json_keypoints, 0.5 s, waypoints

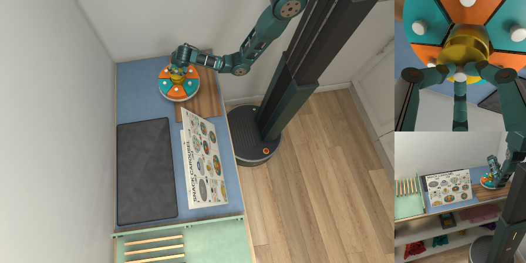R 500 -137 150, 31 -8 -95, 20 98 -2, 15, tips 0 -15 152, 13 8 152, -14 8 152. Base. Camera 440 620 1117, 0 -37 -93, -99 15 -6
{"arm": {"points": [463.2, -127.2, 263.9, 497.0, -153.8, 150.6, 504.0, -119.5, 150.0], "thumb": [0.0, -15.4, 151.8], "index": [13.5, 7.8, 151.9], "middle": [-14.1, 8.2, 152.2]}, "base": [0.0, 0.0, 0.000]}

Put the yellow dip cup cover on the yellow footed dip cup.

{"arm": {"points": [460.6, -124.6, 255.4, 498.0, -145.3, 142.9, 502.2, -125.5, 142.4], "thumb": [0.0, -8.3, 148.7], "index": [3.1, 2.2, 146.6], "middle": [-4.5, 2.2, 147.0]}}
